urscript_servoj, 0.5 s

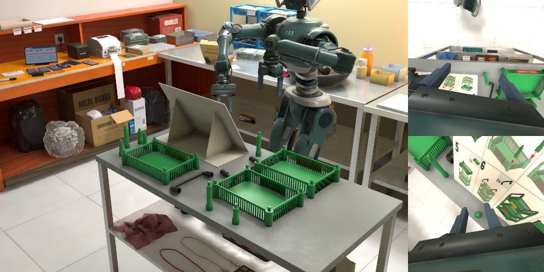R joints 98 -11 -120 61 -56 33 -17, 519 206 988, 16 55 -82, 97 -25 2, 37. L joints 99 76 -85 123 -81 100 -119, 356 321 1099, 1 -1 -100, -23 97 -1, 110. Torso joints 460. Base. Camera 1283 2043 1726, -31 -86 -40, -94 34 -1
servoj([1.7154, -0.1930, -2.1021, 1.0616, -0.9861, 0.5771, -0.3040]) # right
rq_move(169) # right
servoj([1.7214, 1.3349, -1.4808, 2.1464, -1.4123, 1.7405, -2.0818]) # left
rq_move(0) # left
set_torso([0.460])
set_base([0.000, 0.000, 0.0000])

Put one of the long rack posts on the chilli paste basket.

servoj([1.6952, -0.1956, -2.1073, 1.0515, -0.9919, 0.5658, -0.3133]) # right
